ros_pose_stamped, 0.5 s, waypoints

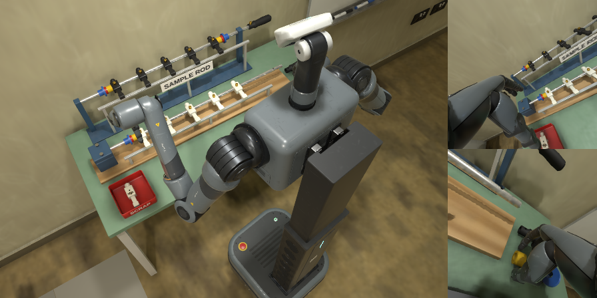R 457 -506 20, 0 -1 -100, 95 -32 1, 25, tips 17 18 124, 26 75 125, 6 44 75, -13 40 67. L 468 336 372, 0 0 -100, -100 0 0, 96, tips 17 13 122, 29 -106 123, 6 -107 125, -18 -107 121. Base. Camera -323 515 1390, 44 -30 -85, -63 -78 -4
right_pose: {position: {x: 0.4573, y: -0.5061, z: 0.0196}, orientation: {x: 0.812, y: 0.584, z: 0.000, w: 0.003}}
right_gripper: {position: 0.0253}
right_thumb: {thumb_x: 0.0169, thumb_y: 0.0177, thumb_z: 0.1236}
right_index: {index_x: 0.0261, index_y: 0.0750, index_z: 0.1248}
right_middle: {middle_x: 0.0056, middle_y: 0.0439, middle_z: 0.0750}
right_ring: {ring_x: -0.0131, ring_y: 0.0401, ring_z: 0.0668}
left_pose: {position: {x: 0.4681, y: 0.3364, z: 0.3721}, orientation: {x: -0.707, y: 0.707, z: -0.001, w: 0.001}}
left_gripper: {position: 0.0960}
left_thumb: {thumb_x: 0.0169, thumb_y: 0.0127, thumb_z: 0.1220}
left_index: {index_x: 0.0291, index_y: -0.1060, index_z: 0.1235}
left_middle: {middle_x: 0.0056, middle_y: -0.1069, middle_z: 0.1246}
left_ring: {ring_x: -0.0180, ring_y: -0.1070, ring_z: 0.1210}
base: {forward: 0.0000, left: 0.0000, turn_left: 0.000}

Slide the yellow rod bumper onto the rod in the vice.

right_pose: {position: {x: 0.4575, y: -0.5060, z: 0.0192}, orientation: {x: 0.813, y: 0.583, z: -0.001, w: 0.002}}
right_gripper: {position: 0.0000}
right_thumb: {thumb_x: 0.0177, thumb_y: 0.0337, thumb_z: 0.1219}
right_index: {index_x: 0.0253, index_y: 0.0595, index_z: 0.1232}
right_middle: {middle_x: 0.0056, middle_y: 0.0439, middle_z: 0.0730}
right_ring: {ring_x: -0.0131, ring_y: 0.0401, ring_z: 0.0648}
left_pose: {position: {x: 0.4684, y: 0.3360, z: 0.3718}, orientation: {x: -0.707, y: 0.707, z: 0.000, w: 0.000}}
base: {forward: -0.0001, left: 0.0000, turn_left: 0.000}
